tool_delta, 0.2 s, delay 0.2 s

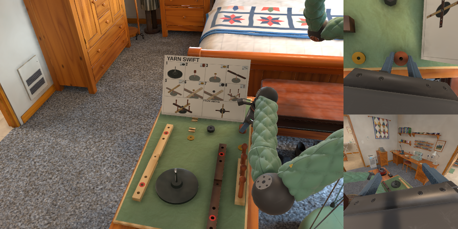R 394 296 1143, -78 7 -62, -61 -28 74, 110. L 280 925 1038, -35 92 16, 42 0 91, 35. Camera 964, -4 62 78, 100 6 0

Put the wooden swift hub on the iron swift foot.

R500500500 L509487491500500499486
